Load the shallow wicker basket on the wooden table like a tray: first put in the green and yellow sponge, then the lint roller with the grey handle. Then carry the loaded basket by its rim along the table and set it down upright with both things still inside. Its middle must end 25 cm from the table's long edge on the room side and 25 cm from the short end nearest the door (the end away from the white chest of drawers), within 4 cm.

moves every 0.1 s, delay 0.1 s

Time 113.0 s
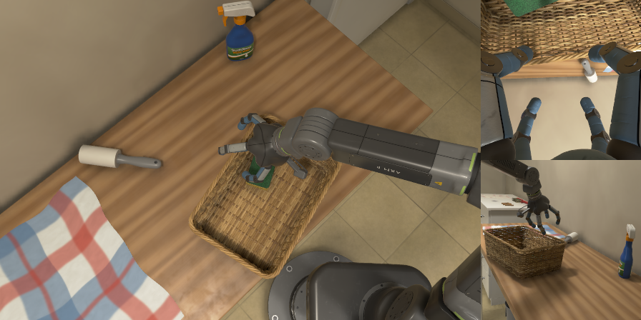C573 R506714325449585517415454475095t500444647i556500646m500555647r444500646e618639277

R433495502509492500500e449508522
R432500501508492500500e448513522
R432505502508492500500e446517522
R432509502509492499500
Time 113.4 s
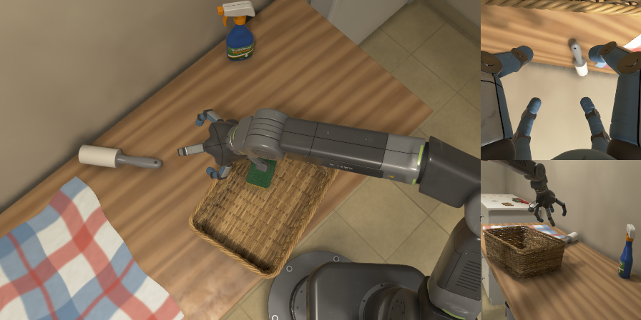C573 R483711325448583520418458461095t500444647i556500646m500555647r444500646e601641284

R433513502509491499500
R434517501509491500500
R436521502509491500500
R437525502509491500500
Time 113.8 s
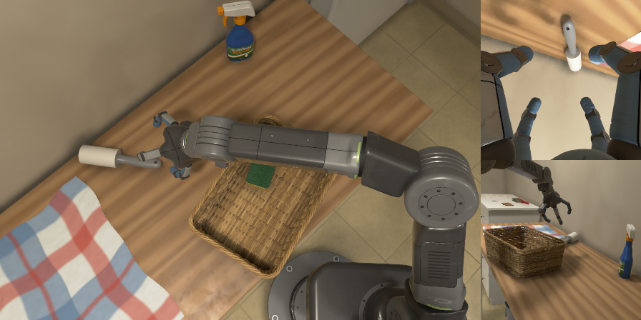C573 R460715325447582522423463448095t500444647i556500646m500555647r444500646e581649289

R438528502509491499500
R440531502510491499500
R444533502510491500500
R452532502509492500500
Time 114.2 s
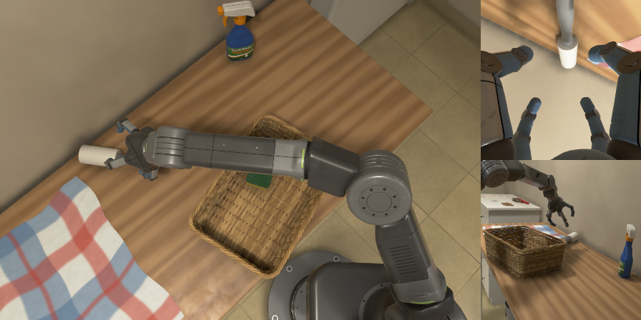C573 R438723325445579525429470437095t500444647i556500646m500555647r444500646e562661291

R462526502507494500500
R474518501504496500500
hold
R495504501501499500500
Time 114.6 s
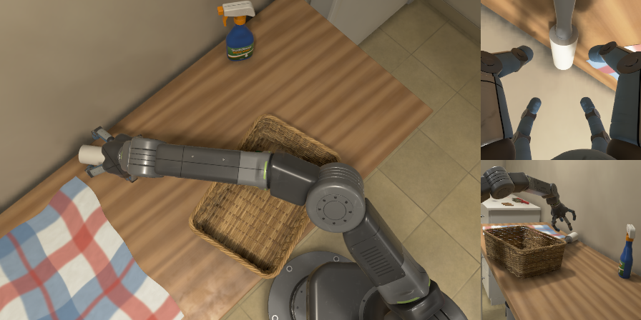C573 R424732325443577527434476429095t500444647i556500646m500555647r444500646e549672289

hold
hold
hold
R496505502t500503500i497500500m500498500r503500500
R491510504t500506500i491500500m500491500r509500500
